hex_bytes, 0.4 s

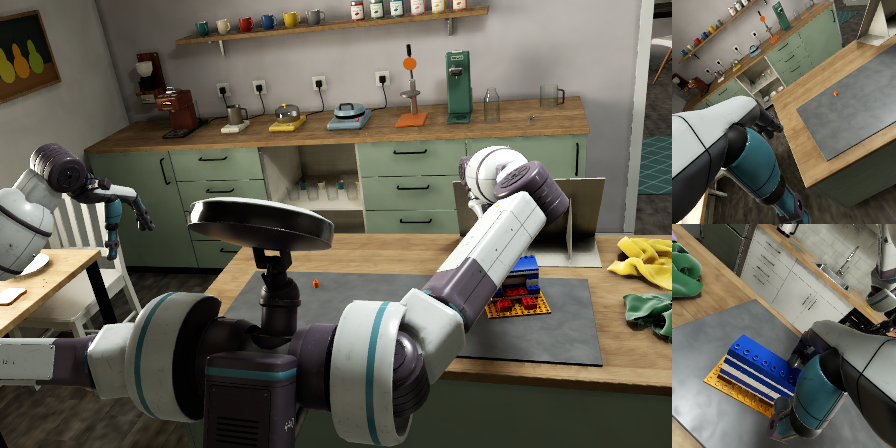R 328 842 1455, 0 100 -2, -2 -2 -100, 32, tips 24 24 133, 23 99 138, 9 54 93. L -560 567 1273, 0 100 0, -29 1 -96, 119, tips 21 14 152, 30 -130 154, 6 -130 154. Base. Camera 962, -5 42 90, 99 13 0

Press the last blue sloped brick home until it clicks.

80180265D8088037F1BB88008008008077C07DA800800800800800800800800800000800800800800800800800800800800800800
